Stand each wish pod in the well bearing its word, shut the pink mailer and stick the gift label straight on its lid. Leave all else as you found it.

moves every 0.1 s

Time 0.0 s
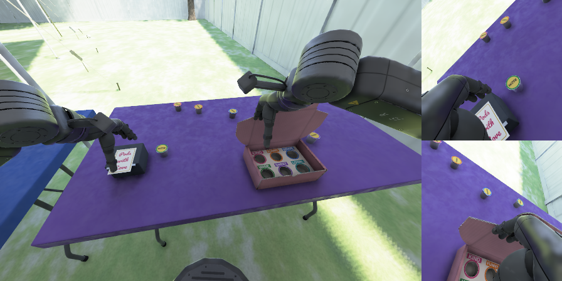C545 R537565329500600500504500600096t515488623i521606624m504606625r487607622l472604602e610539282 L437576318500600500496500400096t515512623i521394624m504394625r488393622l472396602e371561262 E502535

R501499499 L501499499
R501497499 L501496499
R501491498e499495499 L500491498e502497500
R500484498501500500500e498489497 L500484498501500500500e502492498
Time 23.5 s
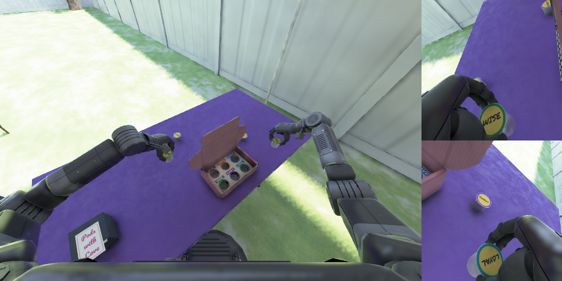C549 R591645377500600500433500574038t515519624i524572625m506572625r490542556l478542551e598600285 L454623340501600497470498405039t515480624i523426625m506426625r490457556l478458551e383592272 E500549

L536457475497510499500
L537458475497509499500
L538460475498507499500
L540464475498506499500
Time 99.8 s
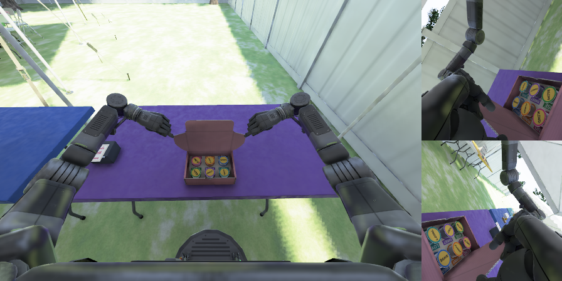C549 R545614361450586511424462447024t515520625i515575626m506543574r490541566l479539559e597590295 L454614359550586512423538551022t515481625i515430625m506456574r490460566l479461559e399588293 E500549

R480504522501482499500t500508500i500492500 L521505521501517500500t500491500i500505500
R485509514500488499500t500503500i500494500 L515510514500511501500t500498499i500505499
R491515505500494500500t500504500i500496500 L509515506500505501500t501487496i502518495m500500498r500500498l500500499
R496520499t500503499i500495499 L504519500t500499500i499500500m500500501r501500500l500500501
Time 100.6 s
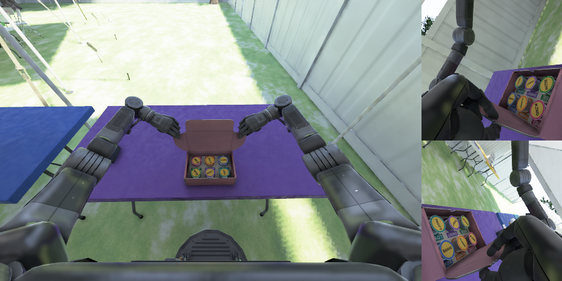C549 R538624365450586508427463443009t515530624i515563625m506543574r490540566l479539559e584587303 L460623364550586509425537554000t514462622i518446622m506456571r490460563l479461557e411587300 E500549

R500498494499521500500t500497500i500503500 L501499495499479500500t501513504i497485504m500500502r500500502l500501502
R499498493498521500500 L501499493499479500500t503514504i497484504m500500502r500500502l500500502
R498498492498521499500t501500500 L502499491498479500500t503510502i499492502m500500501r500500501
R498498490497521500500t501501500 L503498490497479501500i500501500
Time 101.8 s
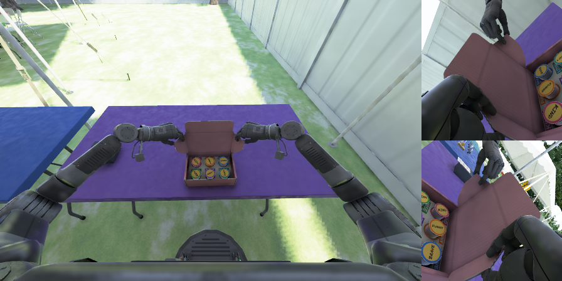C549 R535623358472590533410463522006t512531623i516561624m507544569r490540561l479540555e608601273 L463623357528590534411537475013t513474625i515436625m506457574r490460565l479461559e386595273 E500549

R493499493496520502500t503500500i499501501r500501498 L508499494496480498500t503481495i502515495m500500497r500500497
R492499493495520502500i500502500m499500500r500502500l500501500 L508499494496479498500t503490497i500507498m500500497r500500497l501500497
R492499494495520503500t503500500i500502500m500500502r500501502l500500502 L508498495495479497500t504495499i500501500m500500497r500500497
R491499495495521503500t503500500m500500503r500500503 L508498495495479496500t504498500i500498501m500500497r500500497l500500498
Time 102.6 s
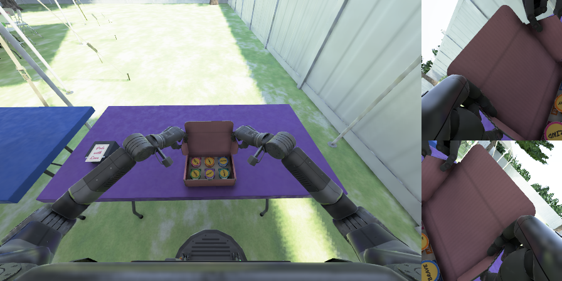C549 R529623355483592535441462571011t512528624i515564625m506543571r490541563l478539557e603611267 L470623354516592535443538427008t513470624i516438624m506456567r490459559l479460554e392605267 E500549

R492500498496521505500l501500501 L509499499496479495500t502500501i499497501m500500503l500500502
R492500499497521505500 L508500500497479495500t503502501i499496501m500499505r500500504l500500503
R492500500497519505500m500500501 L508500500497481495500r500500504l500500503
R494499500498513503500i500499500 L506500499498487497500t504501500m500499503l500500502
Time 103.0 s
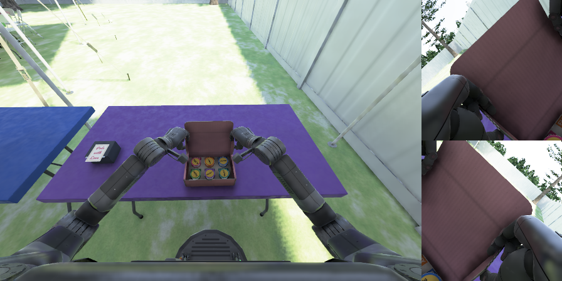C549 R526623355486593535464462585012t513527624i515565625m506543572r490541564l479539558e591619264 L472623354513592536467538414013t513473624i515434625m507456571r490459564l478460557e403615266 E500549

Rt503500501i500501500m500500502r500500502l500500502 L503500499m500500502r500500502l500500502
Lt504500500
Lm500500502r500501501
Rt503501500 Lr500501501l501501500
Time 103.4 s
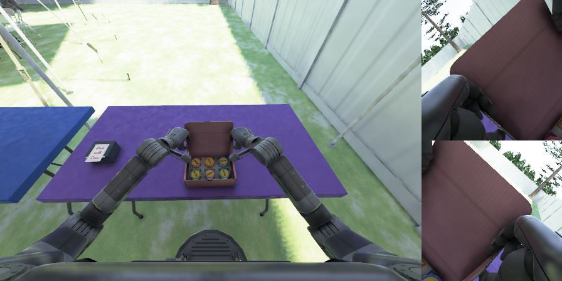C549 R526623355487593535467462586013t513527625i515566625m506543574r491541566l479539560e588621264 L473623354513593536469538413014t515473624i515434625m507456573r490459565l478460559e406617266 E500549

Rt504502500 Lt503499500m500501501l501501500
R500494499500497499500t504496500i500505500 L501494499500502501500t503505500i500494500
R500483499501492498500t503491499i499509500 L501483499501506502500t503510500i500491500l500500501
R502474499501488498500t503490499 L499474499501510502500t503510500
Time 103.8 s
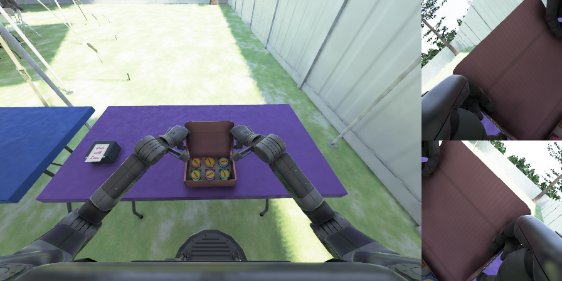C549 R526619355486593535460462584023t515520624i515573625m506543574r490541566l479539560e590619266 L473619354513593536464538415024t516481625i515427625m507457574r490460566l479461559e405615267 E500549

R505471499501486500500t502493499 L495471498501512501500t503507500
R513477498499487504500i500501500 L486476496499511497500t502503500i500499500
R525485498496489509500 L474485494497510491500t501500500
R532493501494491513500t498502500 L467493495495509486500t498497500
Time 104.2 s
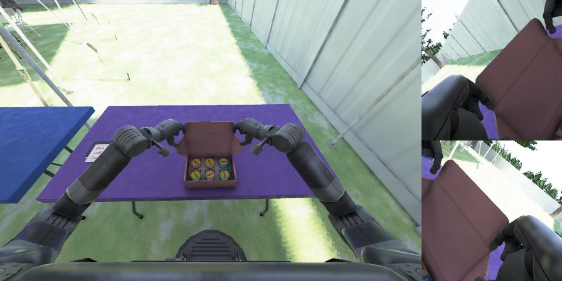C549 R532612354474592529449461577029t517515624i515575625m506543574r490541566l479539560e601611268 L466611352524592531455539420029t518485624i515425625m507457574r490460566l478461560e394607268 E500549

R530496505493492515500t498503501 L469497499494508484500t497496500
R522498511492492516500 L476498506493507483500
R514499518492492516500t499502500 L484499515493507483500
R507500523492492516500 L491500522494507484500
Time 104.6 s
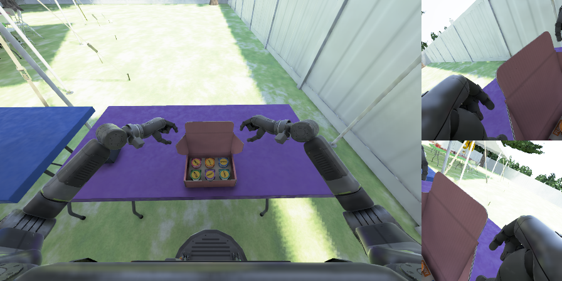C549 R539611359453587516449458576026t515518624i515575625m506543574r490541566l479539560e607606268 L458611356546586520456542421026t515481624i515425625m507457574r490460566l478461560e385600264 E500549

R502500527493493516500 L496501527494507484500
R499501529493493516500 L499501528494507483500
R498501529493492516500 L500501528494507483500
R498500522494494513500 L500500522496506487500
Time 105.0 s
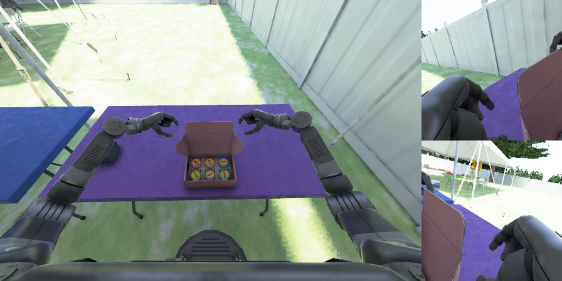C549 R539611370434575502451455574025t515519624i515575625m506543574r490541566l479539560e599606278 L458611366566575507458545421025t515481624i515425625m507457574r490460566l478461560e392602271 E500549

R498499510497497507500 L501499511498504493500
hold
hold
R501499498
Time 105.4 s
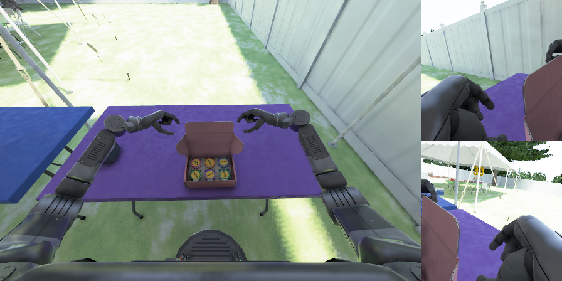C549 R538611371431572500451454574025t515519624i515575625m506543574r490541566l479539560e597606281 L459611368569572505458546422025t515481624i515425625m507457574r490460566l478461560e395603275 E500549

hold
hold
L500499500
R500499500 L499499499
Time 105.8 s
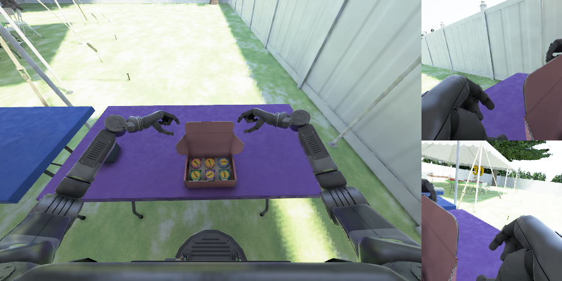C549 R538611371431573500452454575025t515519624i515575625m506543574r490541566l479539560e596606281 L459611368569572505458546422025t515481624i515425625m507457574r490460566l478461560e395603274 E500549

L499499499
hold
hold
L501499499
R500500498 L502500498
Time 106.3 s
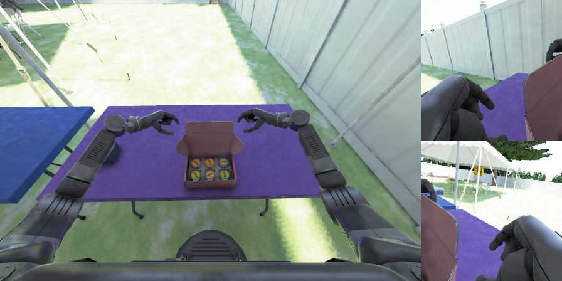C549 R538611371431573500452454575025t515519624i515575625m506543574r490541566l479539560e596606281 L458611368569572505458546422025t515481624i515425625m507457574r490460566l478461560e395603274 E500549

R496506493 L506507495
R492514488500501500500 L511514492500501500500
R490519485 L514518490
R490518484500501500500 L515517489500501500500
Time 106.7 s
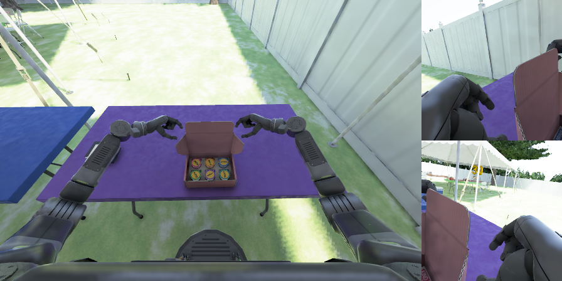C549 R535617367431573500452455575025t515519624i515575625m506543574r490541566l479539560e596609277 L463617365569573504457546422025t515481624i515425625m507457574r490460566l478461560e396606273 E500549

R490511485 L513511488
R490504485 L511504487
R489500487 L511500487
R488500487 L513500488
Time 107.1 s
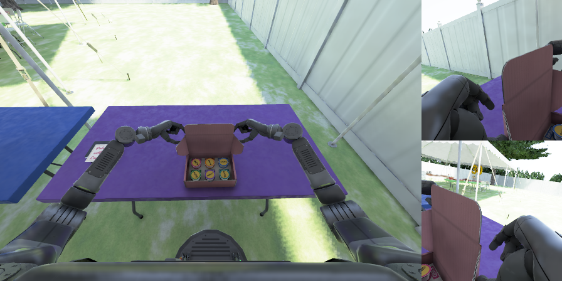C549 R531619362431573501453455575026t514518624i515575625m506543574r490541566l479539560e596612272 L467619361569573504457546422026t514481624i515425625m507457574r490460566l478461560e396608270 E500549

R486501488502500501500 L514501489502501499500
R487502487503500501500t502501501 L514502488503501499500
R491505482 L511505482
R496507477 L506508477501499501500t502499500
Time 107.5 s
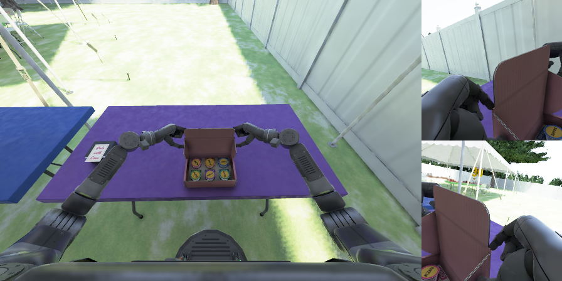C549 R527621357431572503453452574026t513518625i515575625m506543574r490541566l479539560e596614268 L472621355569572506456548424026t514482624i515425625m507457574r490460566l478461560e397610266 E500549

R499512473500501499500t503501500 L502512473
R500515471499502499500t503501500 L502515471499498501500
R500520471499503499500t503501500 L502519471498498501500t503499500
R500523472499502499500t503500500 L502523472498498501500
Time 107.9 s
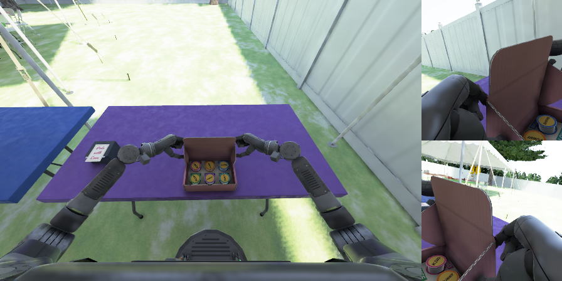C549 R527627346432573504454454576025t515519625i515575625m506543574r490541566l479539560e599617258 L472627345567574507457546422025t514481624i515425625m507457574r490460566l478461560e393611257 E500549

R500528475499501498500 L502528476499498502500
R500530480499500496500 L501531480499500504500t502500500
R501533486499495493500 L500532486499505506500
R502531493499490491500 L499531492499510509500i500502500
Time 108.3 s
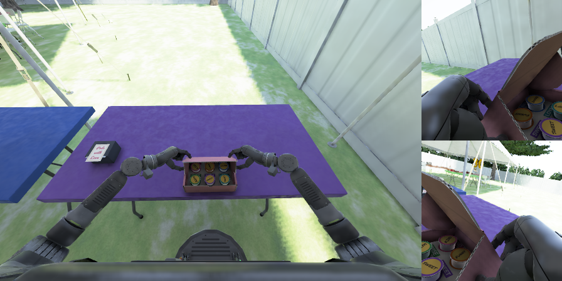C548 R527639339437578501448458574026t516518625i515576626m506543574r490541566l479539560e600618251 L472639338563578504452543423027t516482624i515423626m507457574r490460566l478461560e392613251 E500549

R502525499501487489500i500498500 L499525498500513511500
R502519501502485487500t499500500 L499519501502515513500t499496500i500504500
R502513501503485487500 L498513502503515513500t499500500i500502500
R502508500503486487500t498500500 L499508501503514513500
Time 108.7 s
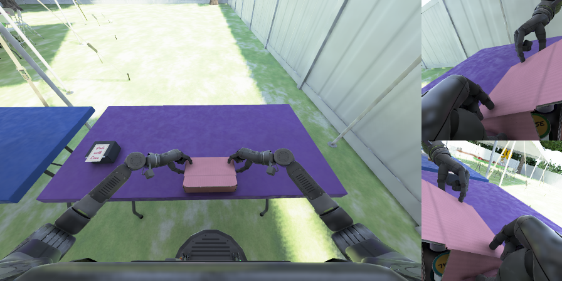C549 R529647338452587492429466561026t516519625i515576626m506543574r490541566l479539560e600616258 L471647337549587495432535436024t516480624i515425626m507457574r490460566l478461560e393612257 E500549

R501504500503491491500i500497500 L499504500501509509500i500501500
Lt499501500
L499501500500501501500
Ri500497499 L500500500i500502499
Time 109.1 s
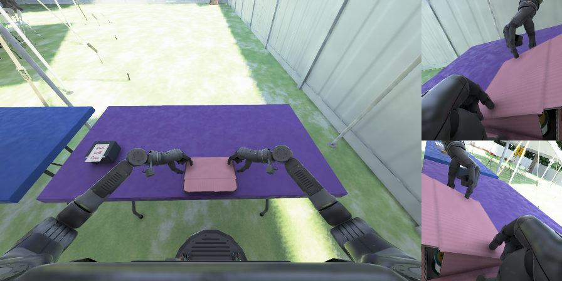C549 R529647338457590491423469556026t515519625i515576626m506543574r490541566l479539560e600615261 L471647337544590493426531441026t515481624i515424626m507457574r490460566l478461560e394610261 E500549

Li500503499
R500501500500498499500 L500500500500501501500
R500502500501495496500i500497500 L500501500501504504500i500503500
R500503500501493494500 L500502500501507507500
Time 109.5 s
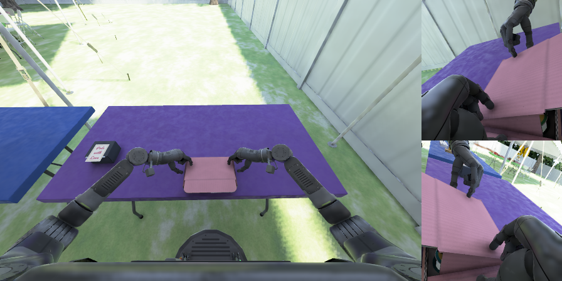C549 R529648339460591491420471553026t515519625i515575625m506543574r490541566l479539560e600615262 L470648337540591492423530444026t515481624i515424625m507457574r490460566l478461560e394610261 E500549

R500503500501493493500i500496500 L500503501501508508500i500504500
R500504500501493492500i501496500 L500504500501507508500
R499506499501495492500 L501506499501505508500
R499507500501496492500 L501507500500504507500
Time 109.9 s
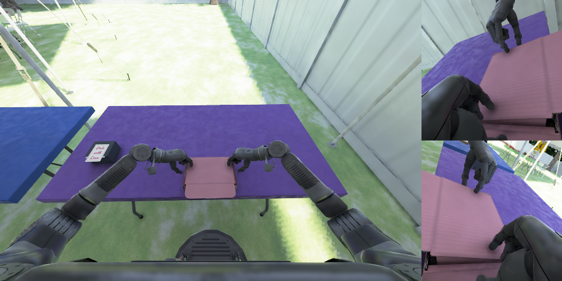C549 R529650338469595489414477546026t515519625i515575626m506543574r490541566l479539560e600613266 L470650337531595491416523450025t515481624i515425625m507457574r490460566l478461560e394609266 E500549

R499507501500498494500i500496499 L500507501500503506500
R500505505500499496500 L500504505
R501503509 L499503510
R501503515 L499503515499500501500
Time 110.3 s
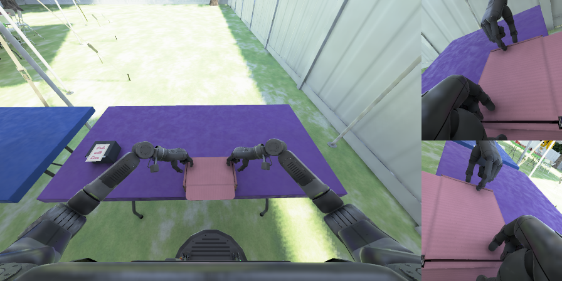C548 R529651341475596489412482544024t515519625i516572625m506543574r490541566l479539560e599612270 L470651340526596490414519453024t515481624i516428625m507457574r490460566l478461560e396609270 E500549

R501503519 L499503519
R500503520i499501501 L499503520i499499501
R500503518 L499503518i499497501
R500503514i498504501 L499503513
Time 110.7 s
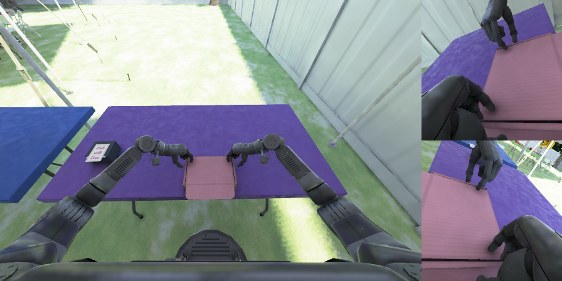C549 R529651348475596489412482544023t515519625i516571625m506543574r490541566l479539560e595612275 L470651346526596490414518453024t515481624i516428625m507457574r490460566l478461560e399608274 E500549

R500503509i498504501 L500503508i499496500
Ri498505501 L500503504
Ri498506501 L500503502i498495500
Li498495501
Ri498507501
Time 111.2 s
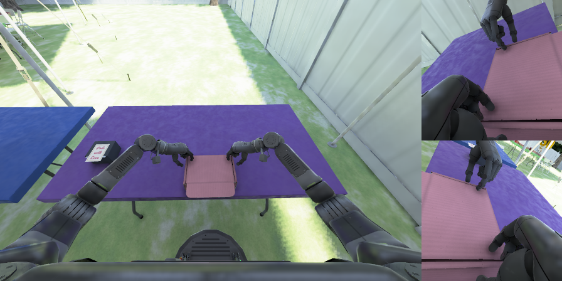C548 R529651349475596489412482544024t515519625i515572625m506543574r490541566l479539560e594611276 L470651348526596490414518453025t515481624i515427625m507457574r490460566l478461560e400608276 E500549

Ri499507501 Li499495501
R500502501499501499500t500499500i499508501
R501493501496507499500t500494500i499514500
R502483501494513499500t500488500i500520499 Li499495500
R501476502493517499500t500484500i501516499 Li499494500
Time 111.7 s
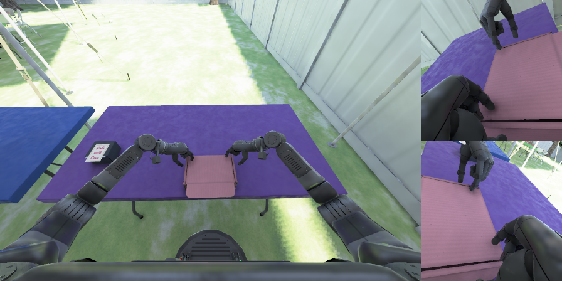C549 R530647349475596487417486554041t515511625i514590625m506543574r490541566l479539560e596611275 L470651347526596490414518453025t515481624i515426625m507457574r490460566l478461560e400608275 E500549

R498478501493518499500t500487500i501508500
R491484502493518499500i501501500
R485491502492518499500 Li499496501
R480497503492518498500
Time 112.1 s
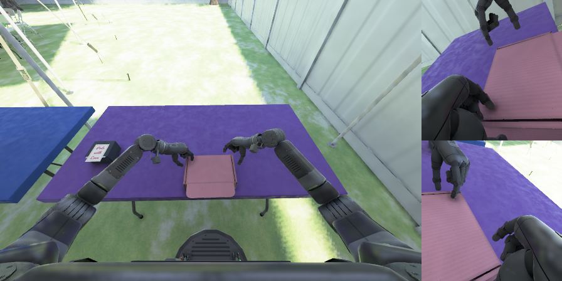C549 R526641350473595483433494574053t515500625i515594625m506543574r490541566l479539560e596610275 L470651347526596490414518453026t515481624i515424625m507457574r490460566l478461560e400608275 E500549

R478501503493518498500i500499500
R475502503493518499500
R475503502493518499500
R475503502493518499500 Li500497500
